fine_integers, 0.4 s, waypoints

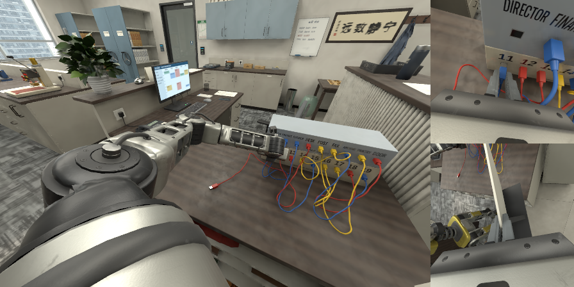R 452 -325 327, 4 58 -81, 77 -54 -35, 4. L 611 354 66, 62 36 -70, 50 -87 0, 14. Base. Head 55 35. Camera 90 71 501, 47 67 -57, 82 -57 0
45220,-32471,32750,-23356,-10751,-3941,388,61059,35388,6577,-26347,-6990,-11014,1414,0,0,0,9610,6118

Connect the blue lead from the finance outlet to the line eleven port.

45250,-32422,32926,-23315,-10704,-3896,0,62104,36130,6553,-26282,-6955,-11052,0,0,0,0,9604,6117
